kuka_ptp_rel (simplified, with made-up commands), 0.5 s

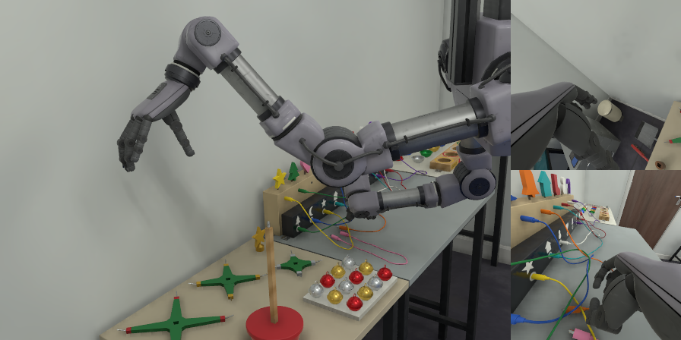R joints -14 7 98 -35 -96 146, 287 -450 47, 31 -31 -90, -72 -69 -1, 6, tips 15 31 109, 22 61 109, 5 44 74, -11 40 66, -27 37 59. L joints 69 2 73 158 109 -166, 694 237 497, -6 9 -99, -86 -51 1, 96, tips 15 12 123, 26 -105 124, 5 -106 125, -16 -106 122, -40 -102 103. Torso joints 519. Base. Camera 413 1183 806, 10 -94 -34, -99 -9 -6

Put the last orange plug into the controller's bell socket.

R: PTP_REL {A1 -0.24, A2 -1.07, A3 -4.06, A4 -1.59, A5 4.63, A6 2.40}
R: GRIP(6.8)
